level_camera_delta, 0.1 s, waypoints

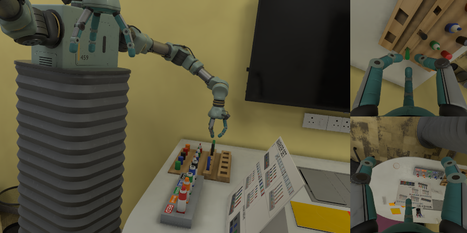R -190 17 796, 0 100 0, 52 0 85, 142, tips 0 -82 147, 71 41 147, -71 41 147. L 243 412 1530, 0 100 0, -58 0 -81, 30, tips 0 23 147, 20 -12 146, -20 -11 147. Base. Camera 534, 2 21 98, 100 -9 0

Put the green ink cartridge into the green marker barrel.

R500500499500500500500 L502508506500500500501t500500500i500500500m500500500 B500500500
